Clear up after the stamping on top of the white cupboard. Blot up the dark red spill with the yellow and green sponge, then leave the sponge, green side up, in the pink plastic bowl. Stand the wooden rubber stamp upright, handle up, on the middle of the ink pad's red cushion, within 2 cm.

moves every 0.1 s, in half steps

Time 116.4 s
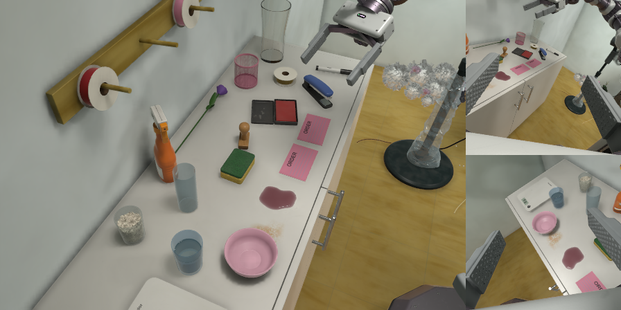C546 R548618416438550440433506574104e652592484 L582611305486512598599494515104e657619226

R504498498 L504498498
R498506501502500499500
R491520504504498498497
R479544512507496497500
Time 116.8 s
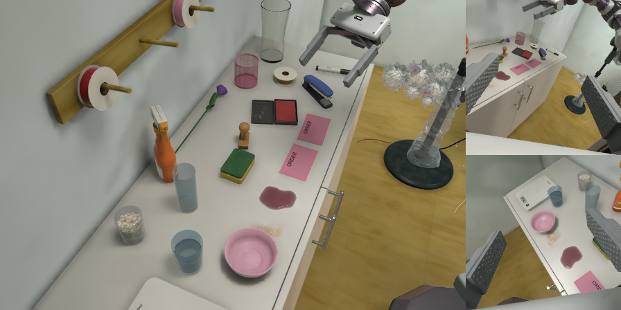C546 R547620417438551440433505574101e650592484 L582611304486513598599494515104e657619226

R466570518510494493497
R454588524512492492500
R447598524513492490497
R448600526513492490500
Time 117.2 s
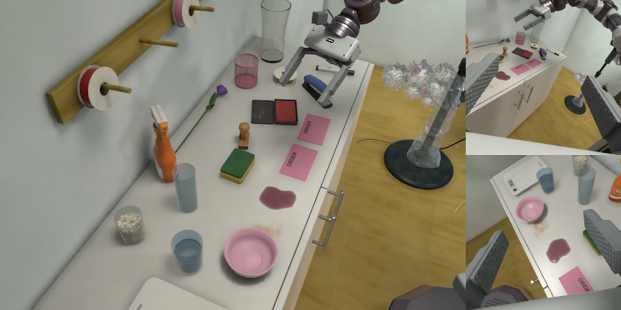C546 R537639422445559441429504570095e640595482 L582611305486513598599494515104e657619226

R450600525516492491500
R449600528516490491500
R448598526516492491495
R447600529516492491500
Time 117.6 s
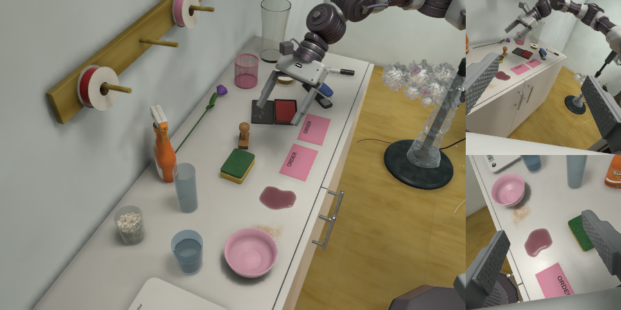C546 R526660427453569444424502565090e624605478 L582611304486513598599494515104e657619226

R447602529516492491497
R449602528516492491500
R449602523516492491500e396568423
R455590521514492491500e402532417
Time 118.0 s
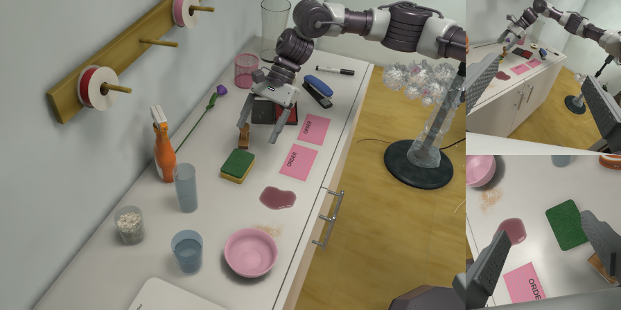C546 R515681433462577448420501561087e605622467 L582611305486513598599494515104e657619226

R461574516512492492500e405506409
R467560515511494495497e411490407
R475542512509496496500e425482409 L504498500
R482524513508498498500e441484424
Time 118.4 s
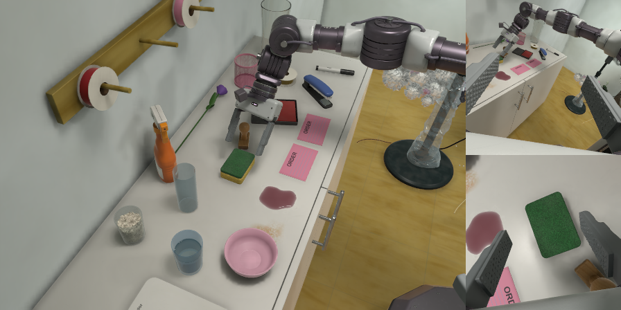C546 R508693435468581451418501557084e588621449 L582611304486513598599494515104e657619225

R492506510e469492453
R500500504e484498479 L504498500
Re497502493
hold
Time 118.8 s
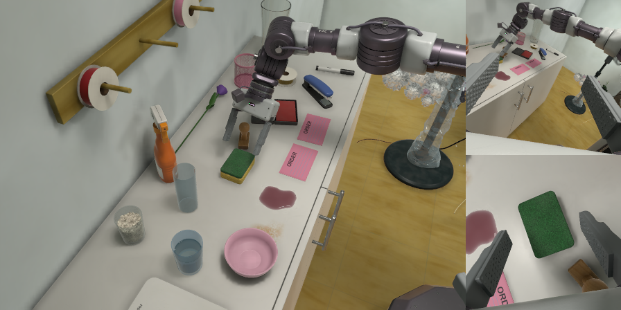C546 R507694437467582452418500557084e585620444 L582611305486513598599494515104e657619226

hold
hold
R504508494
R502520490
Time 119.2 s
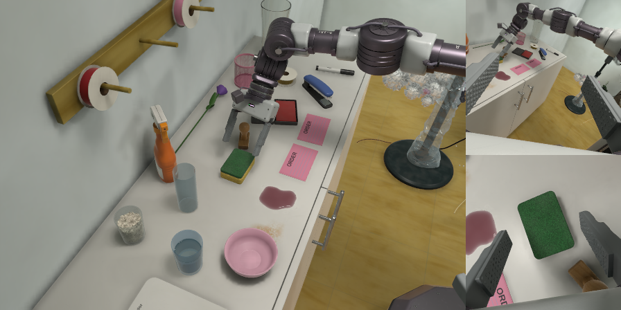C546 R507695436468582452418500557084e585621444 L582611304486513598599494515104e657619226

R498540486
R493554481
R492556477
R493546479
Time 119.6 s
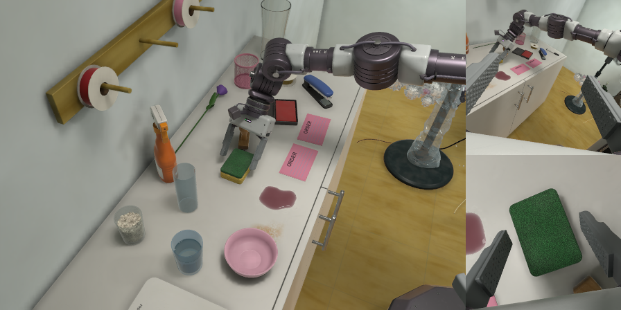C546 R505704433468582452418501557084e583627439 L582611304486513598599494515104e657619226

R496530486
R499520489
R501508493
hold
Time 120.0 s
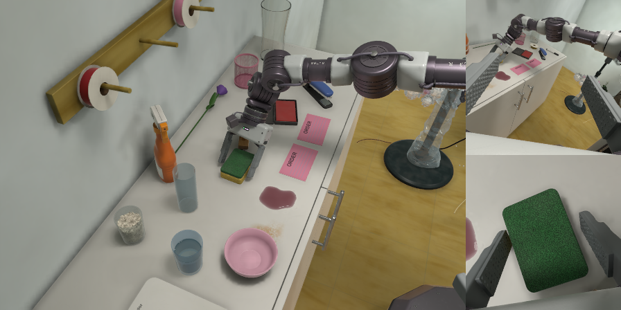C546 R503710431468582452418501557084e582630435 L582611305486513598599494515104e657619226

R504496498
R506496499501502502468
hold
R506498499
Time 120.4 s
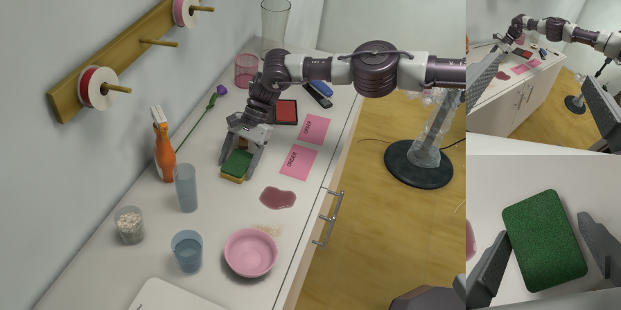C546 R503710431467582453418500558076e582630436 L582611304486513598599494515104e657619226

hold
hold
hold
hold
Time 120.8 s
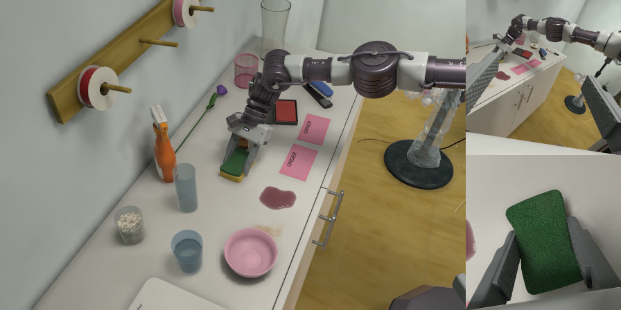C546 R503710431467582453418500558053e582630436 L582611304486513598599494515104e657619226

R505496497
hold
hold
hold
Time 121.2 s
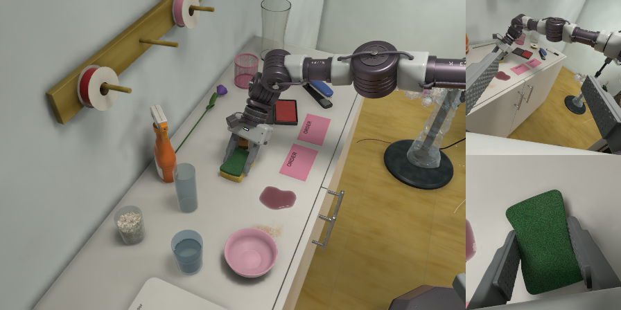C546 R503710431467582453418500558053e582630436 L582611304486513598599494515104e657619226

R510486493e505492515
R516474486e517482543
R526466475499500498500e542478576
R535462466e552482584
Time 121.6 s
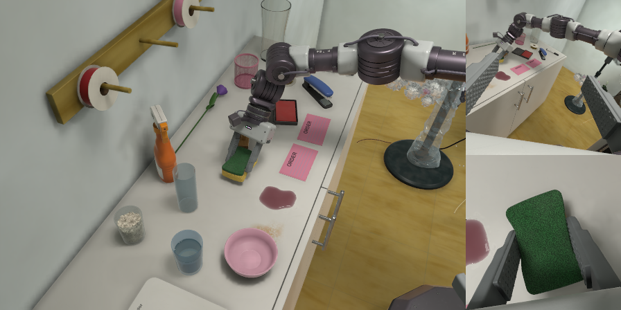C546 R506706428467582453418500558053e586627445 L582611304486513598599494515104e657619226

R542464458500498500500e553492572
R550474442
R562490425
R566508423
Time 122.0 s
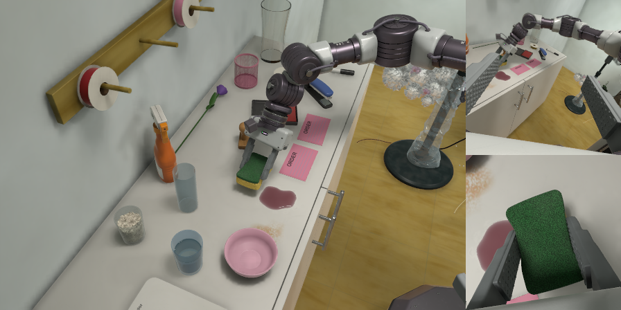C546 R516702417467582453418500557053e598626459 L582611304486512598599494515104e657619226

R558522434
R543534454
R527536472500498500500
R512530488
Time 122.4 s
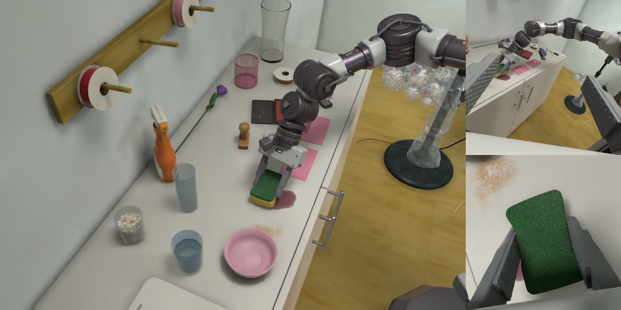C546 R523709409467582453418500557053e602628463 L582611304486513598599494515104e657619226

R504522494
R504512498
hold
hold
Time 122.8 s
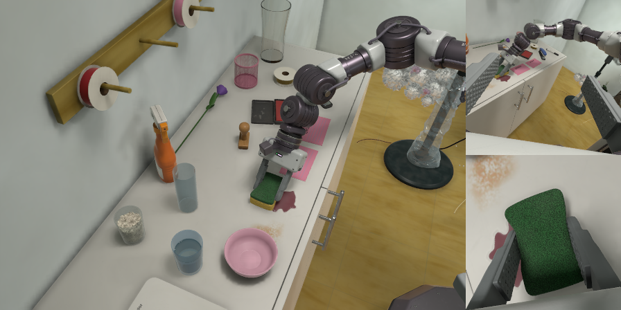C546 R523711409467582453418500557053e602629462 L582611304486513598599494515104e657619226

hold
R505490497
R513478494
R533470485
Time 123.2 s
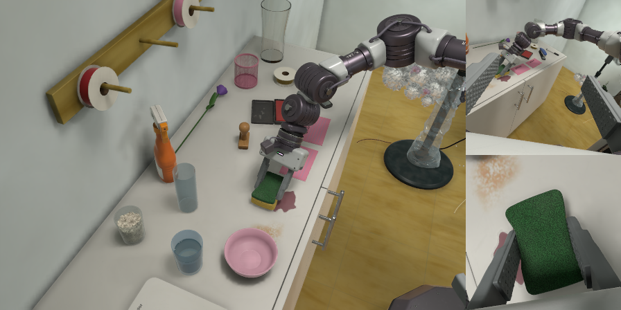C546 R524709408467582453418500557053e602628463 L582611305486513598599494515104e657619226

R552474478
R557492476
R547512478
R531524486
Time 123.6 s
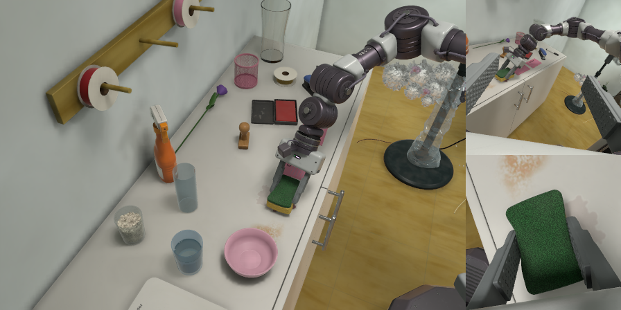C546 R534709404467582453418500557053e607626467 L583611304486512598599494515104e657619226

R515524495
R505514497
hold
hold
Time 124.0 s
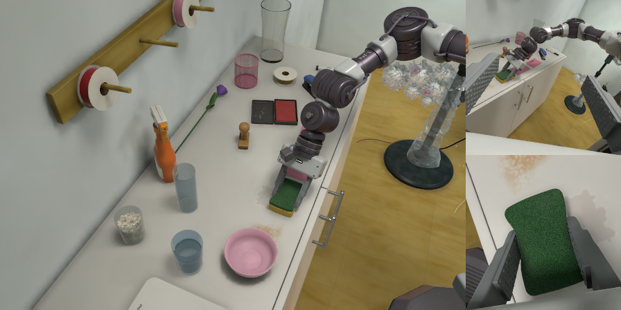C546 R535711403467582453418500557053e607626468 L582611305486513598599494515104e657619226

hold
hold
R503488497
R499472494500502500500
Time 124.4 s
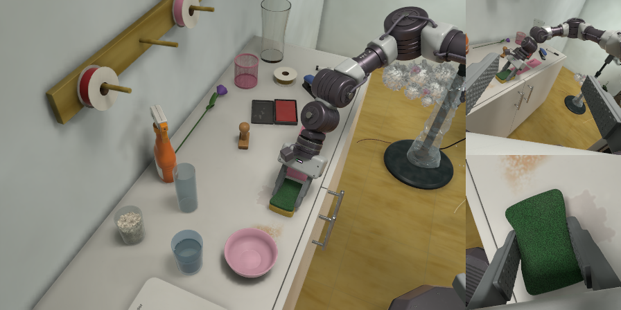C546 R535710403467582453418500557053e607626468 L582611305486513598599494515104e657619226

R489446481500508500500
R480430465500514500500
R467430443500522500500
R456446428500528500500
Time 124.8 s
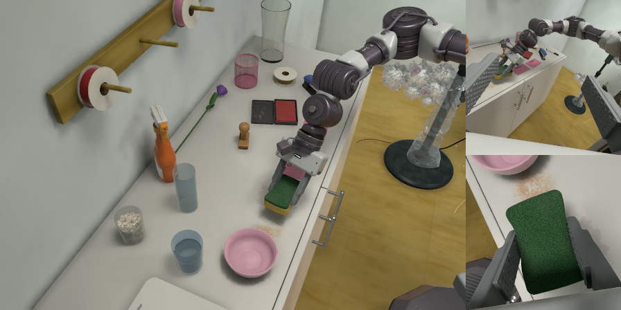C546 R530698395462582457425500566053e605625466 L582611305486513598599494515104e657619226

R445466415500534500500
R443482410500536500500
R442494408500538500500e422526404
R443496410500538500500e425520394
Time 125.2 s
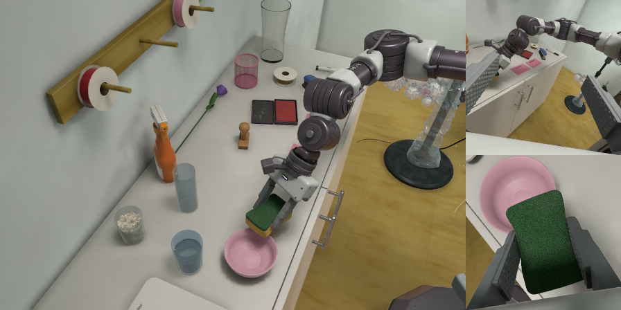C546 R518695377453582467444501583053e592631451 L582611305486513598599494515104e657619226

R447496414501536502500e435522393
R457498425501532502500e447518399
R469498446501522502500
R483496468500514500500
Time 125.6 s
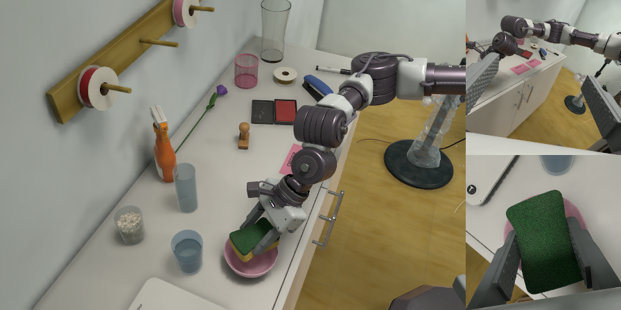C546 R510695364447582477460500592053e581633433 L582611304486512598599494515104e657619226

R494496487
R500498496
R501498502501500502500
hold
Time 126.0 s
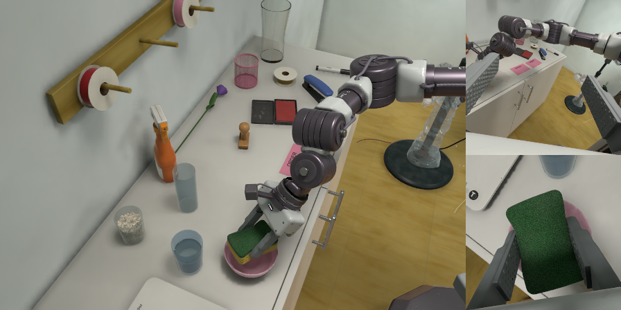C546 R509694363447582478462500593053e580633430 L582611304486513598599494515104e657619226

hold
R502512499
R503526501
R504540500
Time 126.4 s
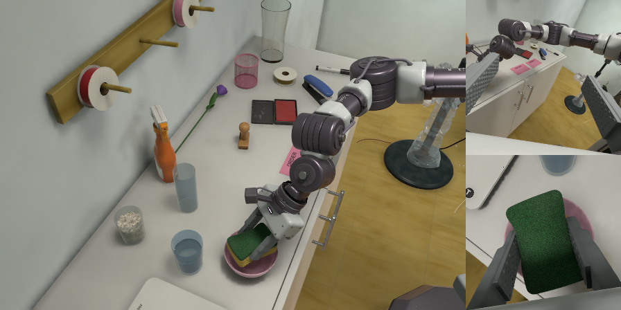C546 R509698363447582478462500593053e580635430 L582611304486512598599494515104e657619226

R504542500
R504538498500500500500
R503532501500500500518
R503518501
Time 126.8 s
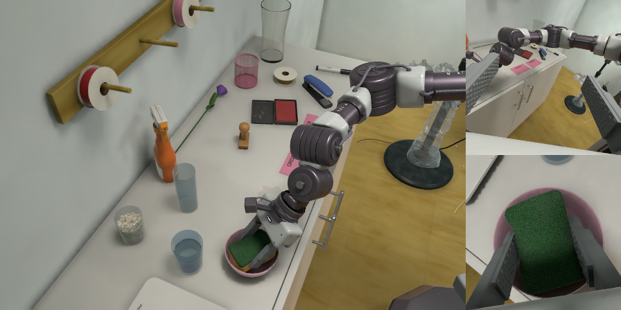C546 R509705363447582478462500593059e581638430 L582611304486512598599494515104e657619226

R503510501
hold
hold
hold
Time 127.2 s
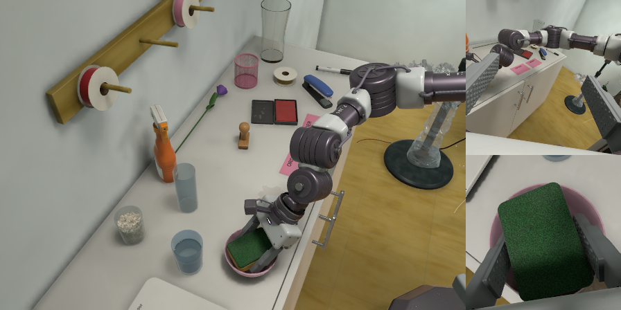C546 R509706363447582478462500593071e582639430 L582611304486512598599494515104e657619226

hold
hold
R504494500
R504494500
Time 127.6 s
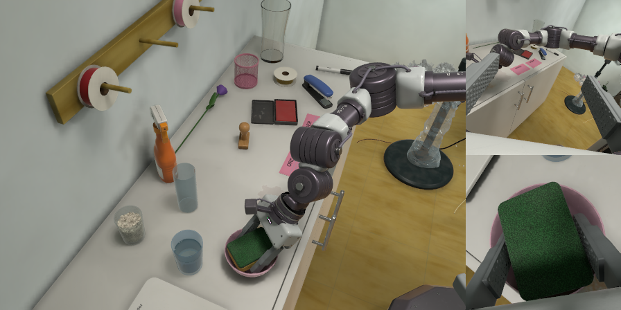C546 R509706363447582478462500593071e582639430 L582611304486512598599494515104e657619226

hold
hold
R504484500500500500507
R507466501500500500509
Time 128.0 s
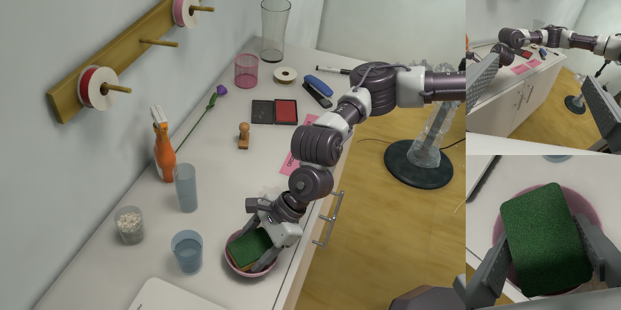C546 R509704363447582478462500593075e582639430 L582611304486512598599494515104e657619226

R513440505
R517426512500502500500
R516426539500510500500
R513442571501520502496
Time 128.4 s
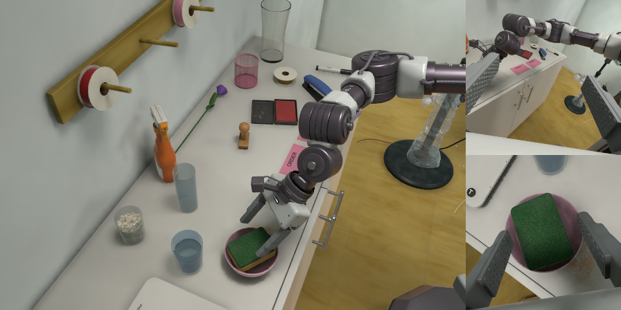C546 R512691368446582480466500594080e581633433 L582611304486512598599494515104e657619226

R509468600499528503500
R504486613499532503494
R502498623500534504500
R503498620500534504497
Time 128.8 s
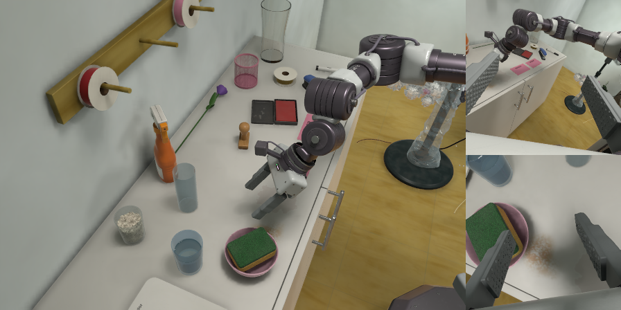C546 R512689390440580493488500599072e587630445 L582611304486512598599494515104e657619226

R504496624500536504500
R503496622500536504500
R505496621502534504500
R505498621502534504496
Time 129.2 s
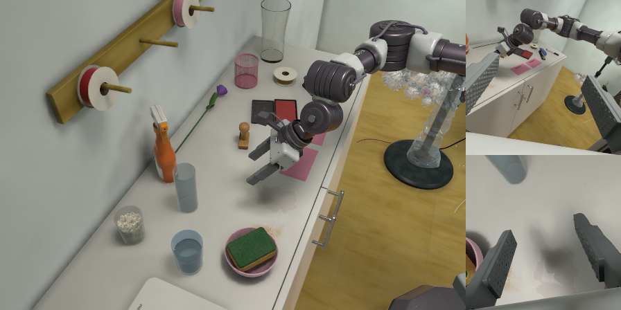C546 R512688415438578507512500599069e594627456 L582611304486513598599494515104e657619226

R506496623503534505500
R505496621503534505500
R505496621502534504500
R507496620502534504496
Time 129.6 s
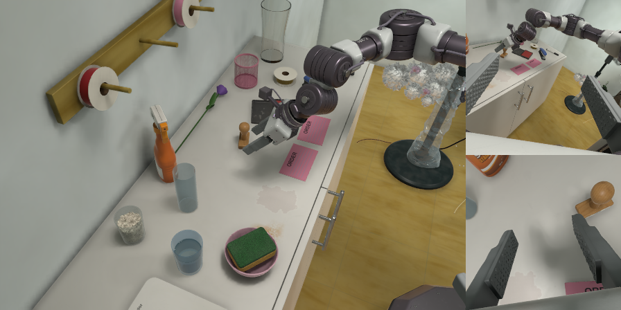C546 R512688437439577521532500595067e601624463 L582611305486513598599494515104e657619226

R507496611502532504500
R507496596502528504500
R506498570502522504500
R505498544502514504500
